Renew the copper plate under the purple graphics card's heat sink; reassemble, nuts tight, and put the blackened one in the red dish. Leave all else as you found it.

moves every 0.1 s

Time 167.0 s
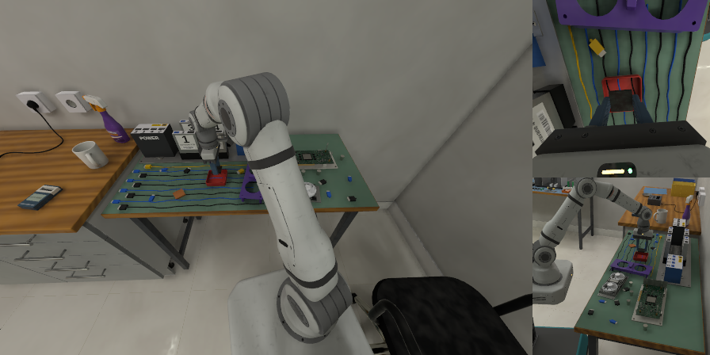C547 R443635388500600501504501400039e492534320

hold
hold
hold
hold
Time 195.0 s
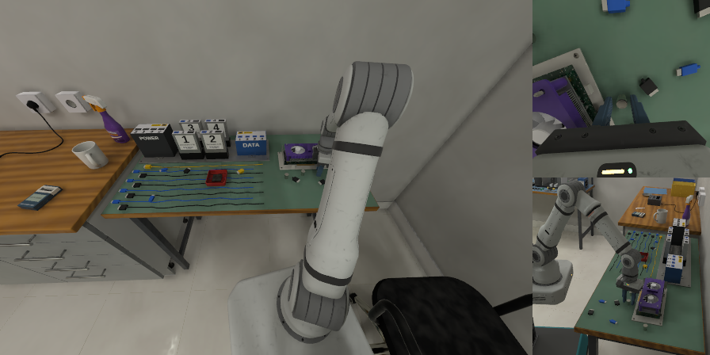C547 R557645396500600501480501402032e540531324

hold
hold
hold
R500500500500500500468
hold
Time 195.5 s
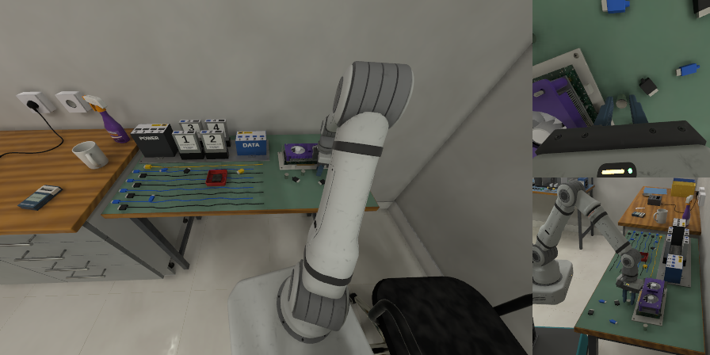C547 R557645396500600501480501402024e540531324

hold
hold
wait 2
R500493500500497500500
R500482500500493500500
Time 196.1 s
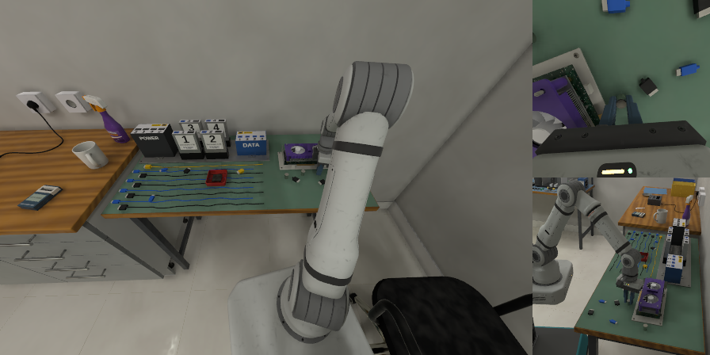C547 R557644396500600501482501402017e540530323

R499469500500489500500
R498459501500485500500
R493455506500481500500
R486455514500477500500
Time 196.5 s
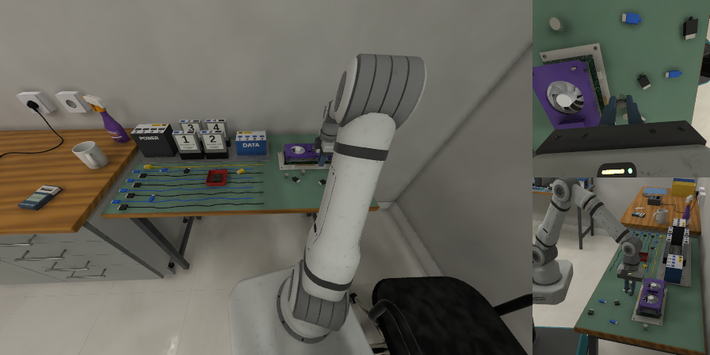C547 R556629398500600501502501400017e537527317

R477462522499474500500
R469471529500474500500
R464481534500475500500
R461489536500477500500
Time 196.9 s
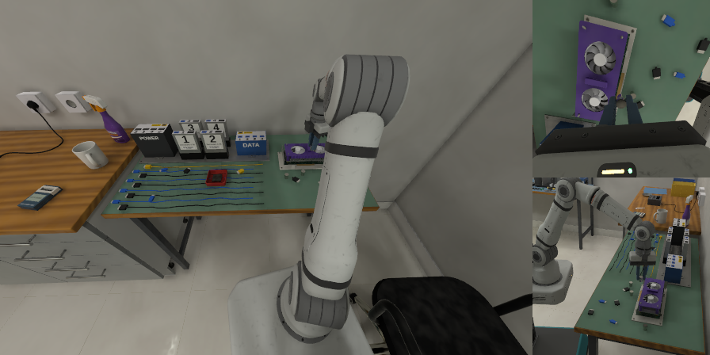C547 R544616408500600501538501407017e533528321

R461495537500479500500
R461498537500480500500
R463502535501480500500
R466507532501481501500
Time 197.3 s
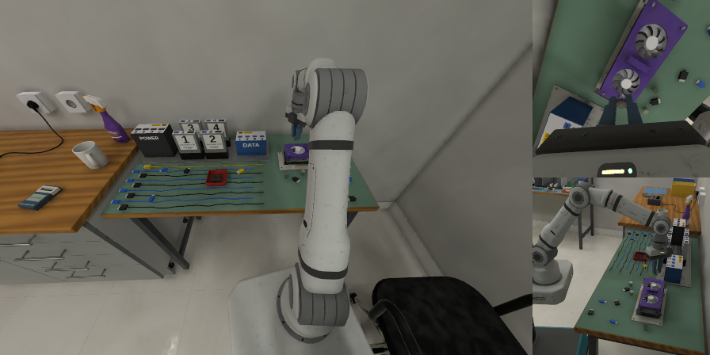C547 R528615423500600500564500423017e527536332

R476512523501484501500
R488516511500489500500
R497518502500491500500
R500518499500491500500
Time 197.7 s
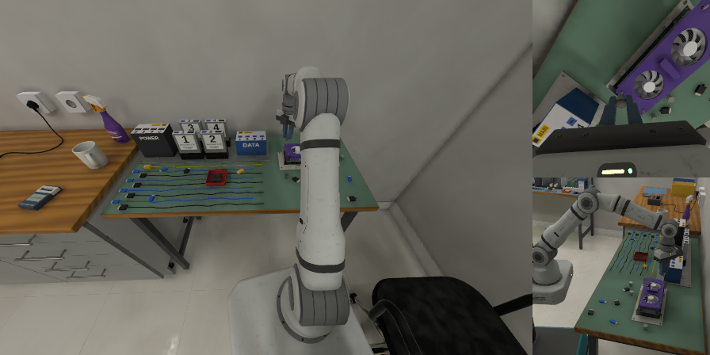C547 R522621429500600500577500436017e525541339

R501515500500485500500
R501511500500474500500
R500507500501467500500
R500506499501468500500
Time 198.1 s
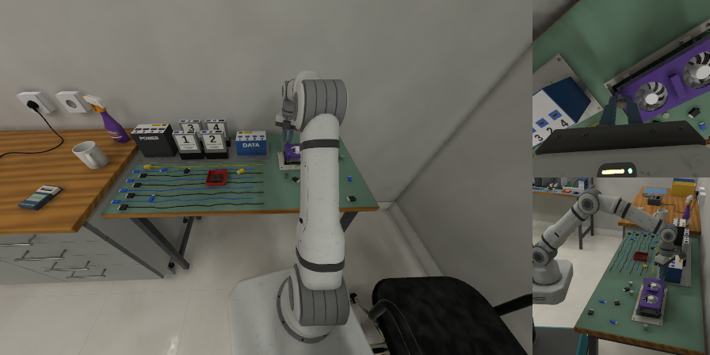C547 R522626429500600501593501464017e525541340

R500507500500477500500
R500502500500489500500
hold
R500501500
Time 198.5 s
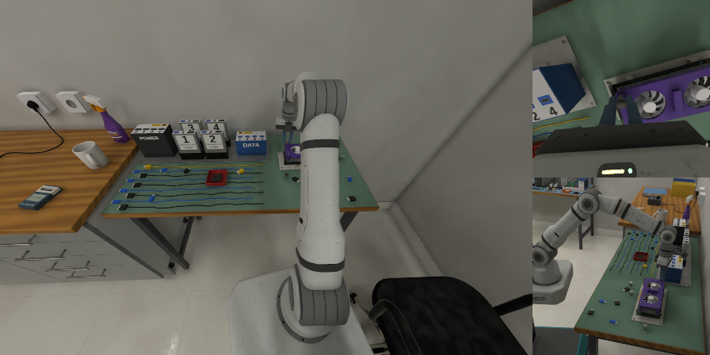C547 R522627429500600501599500484017e525541340

hold
R500501500500509500500
R500501500500525500500
R500501500500540500500
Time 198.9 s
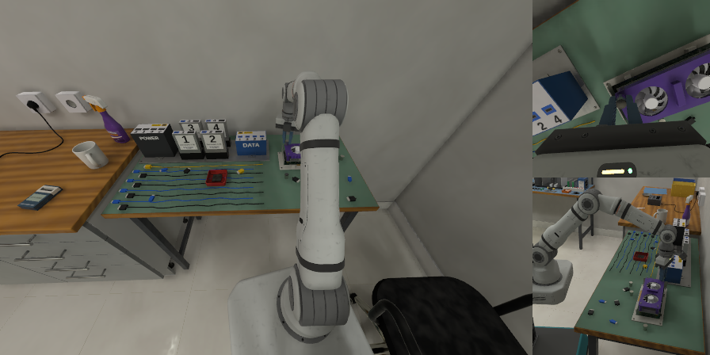C547 R522627429500600501593501463017e525541340

R500501500500551501500
R500501500500556501500
R500501500500558501500
R500501500500559501500
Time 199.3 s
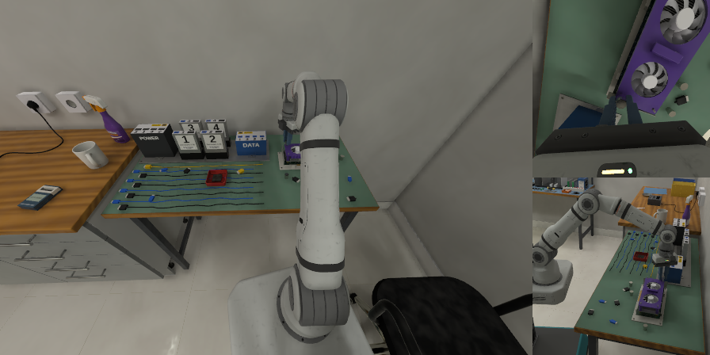C547 R522627429500600501540501409017e525541340

R500501500500559501500
R500501500500559501500
R500501500500559500500
R500501500500558500500
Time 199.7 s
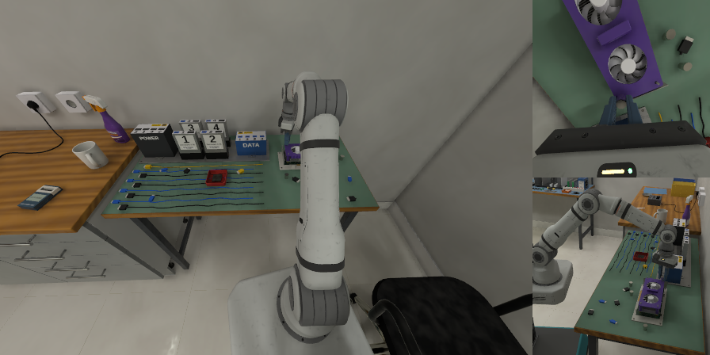C547 R522627429500600501460501408017e525542340

R500501500500558501500
R500501500500559501500
R500501500500559501500
R500501500500558501500
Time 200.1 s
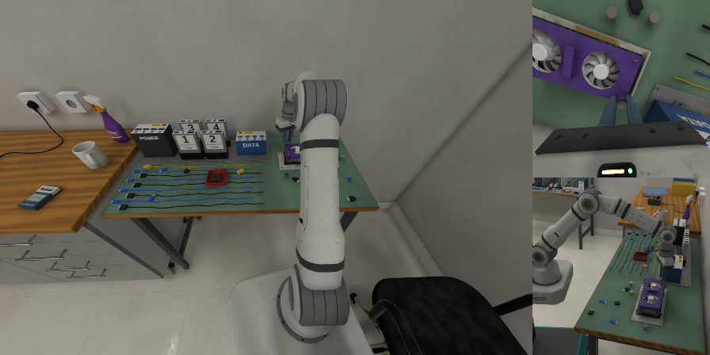C547 R522627429500600501406500466017e525541340

R500501500500558501500
R500501501500559501500
R500501501500559501500
R500501501500559501500
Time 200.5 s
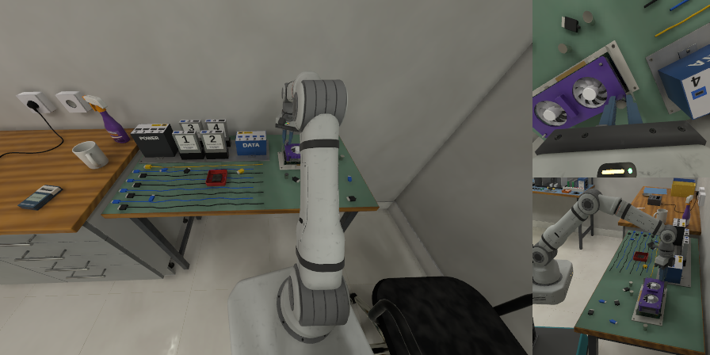C547 R522627429500600501411500546017e525542340

R500501500500559501500
R500501500500558501500
R500501500500558501500
R500501500500559501500
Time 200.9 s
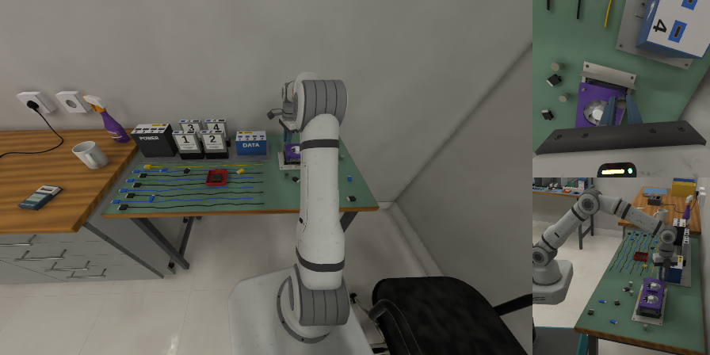C547 R522627429500600501472499596017e525542340

R500501500500559500500
R500501500500559500500
R500501500500558500500
R500501500500558500500
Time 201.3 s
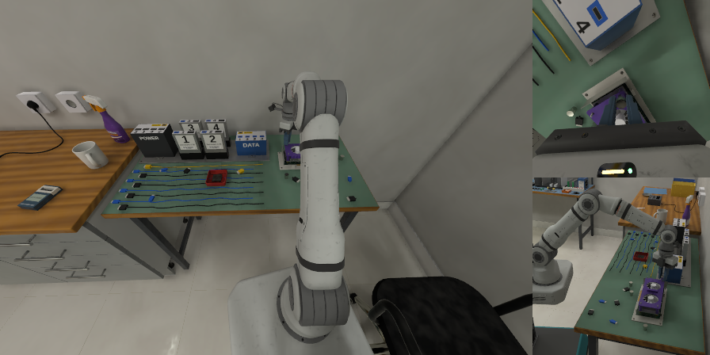C547 R522627429500600500551500586017e525542340

R500501500500559500500
R500501500500556500500
R500501500501549500500
R500501500501536500500
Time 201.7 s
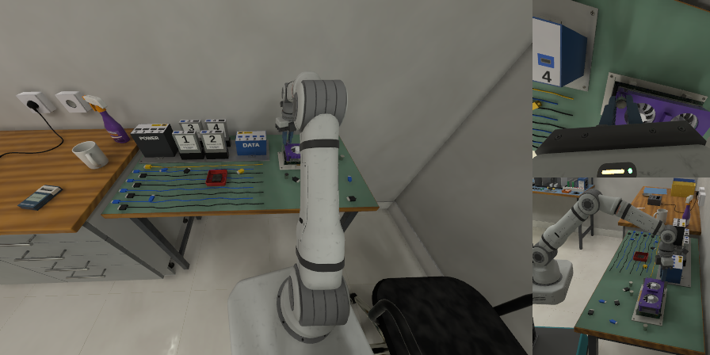C547 R522627429500600501595500530017e525542340

R500501500500518500500
R500501500500506500500
hold
hold
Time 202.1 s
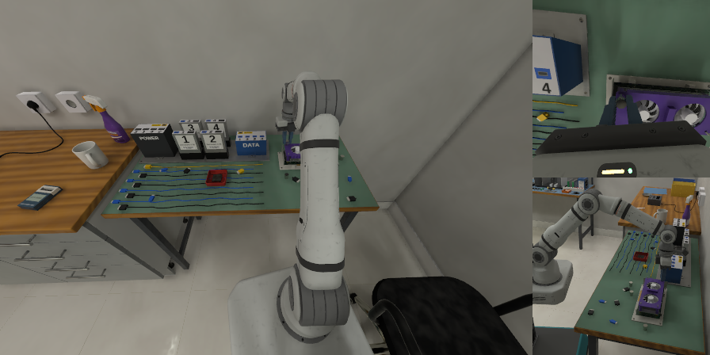C547 R522627429500600501598500521017e525542340

R500501500500499500510
R500501500500495500509
R500501500500482500500
R500500500500467500500
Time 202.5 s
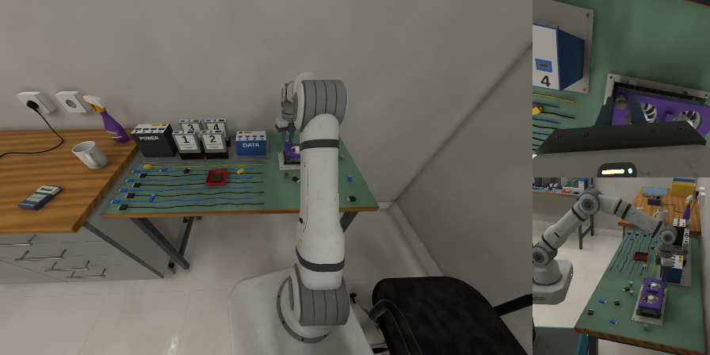C547 R522628429500600501593500537026e525542340

R500499500500454500500
R500499500500446500500
R500499500500443500500
R500499500500442500500
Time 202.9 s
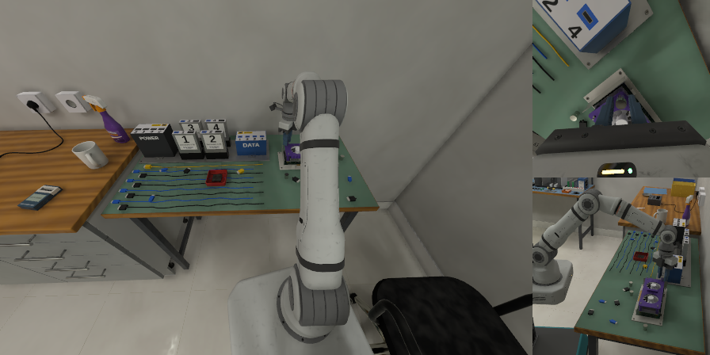C547 R522628429500600501542499591026e525542340

R500500500500442500500
R500500500500442500500
R500500499500443499500
R500499499500443499500
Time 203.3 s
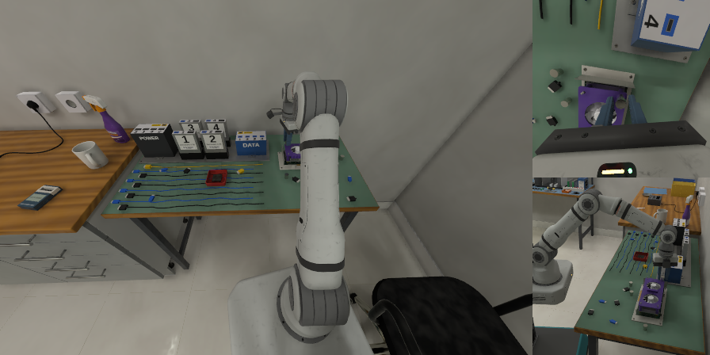C547 R522628429500600501462499593026e525542340

R500499500500442500500
R500500500500442500500
R501500500500442500500
R500499500500442499500
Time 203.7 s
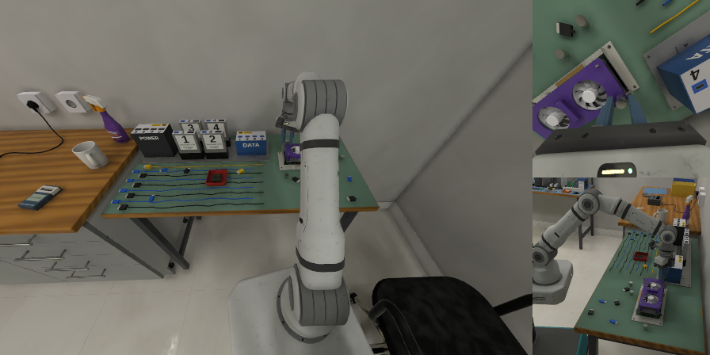C547 R522627429500600501406499535026e525542340

R500499500500442499500
R500500500500442500500
R500500500500443500500
R500500500500443500500
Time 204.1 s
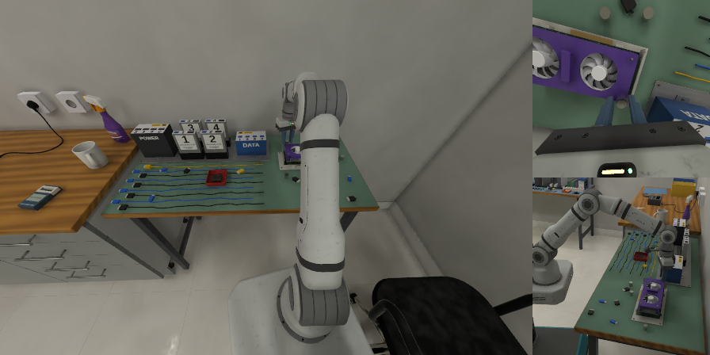C547 R522627429500600501411500455026e525542340

R500500499500442499500
R500499499500442499500
R500499500500442500500
R500500500500442500500
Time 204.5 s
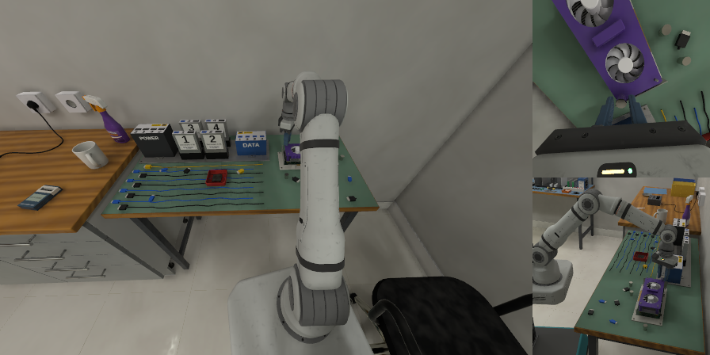C547 R522627429500600501472501404026e525542340

R500500500500442500500
R500499500500444500500
R500499500500449500500
R500500500500457500500
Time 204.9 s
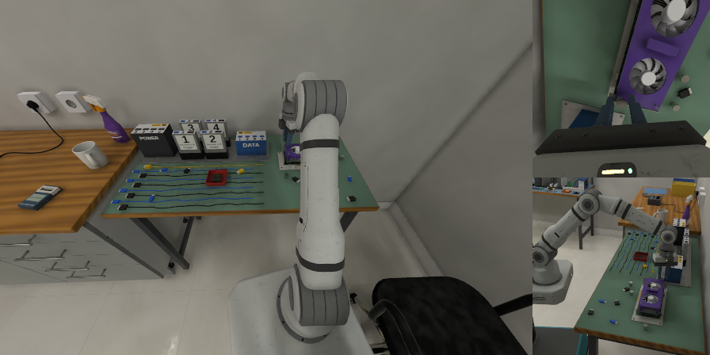C547 R522627429499600500546501411026e525542340

R500500500501474500500
R500500500501490500500
hold
hold
R500500500500501500474
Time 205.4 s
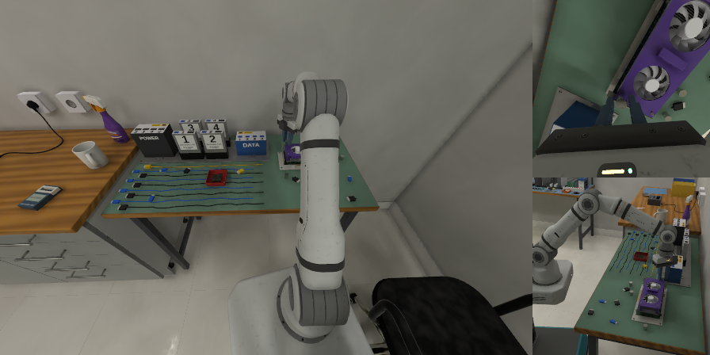C547 R522627429499600501559501419026e525542340

R500499499500505500500
R500499499500518500500
R500499500500534500500
R500500500500547500500
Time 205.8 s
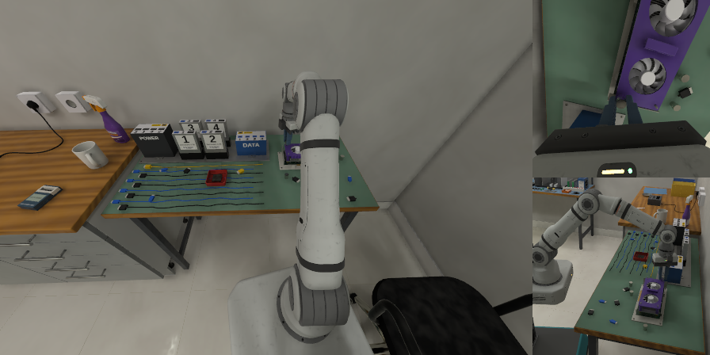C547 R522627429500600501530501405017e525541340

R500500500500554500500
R500500500500557500500
R500500500500557501500
R500499500500557501500
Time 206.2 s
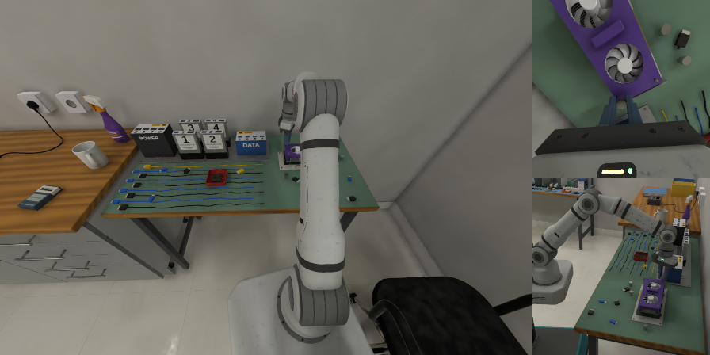C547 R522627429500600501452501412017e525541340

R500499500500558501500
R500499500500558501500
R500499500500558501500
R500499501500558501500
